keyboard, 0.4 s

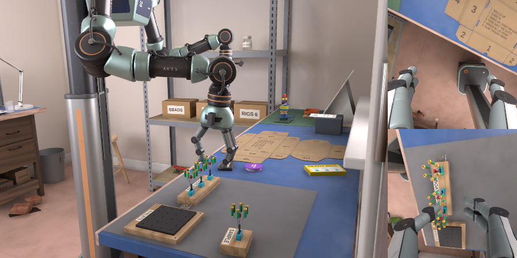R 41 283 884, -12 99 6, 89 13 -45, 43, tips 0 -31 146, 12 29 147, -12 29 147. L 143 180 1607, 0 100 0, -7 0 -100, 126, tips 0 75 145, 12 -74 147, -12 -74 147. Base. Camera 389, -1 22 98, 100 3 0

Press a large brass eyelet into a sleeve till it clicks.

R> a13 f15 w7 x1 L> a1 w1
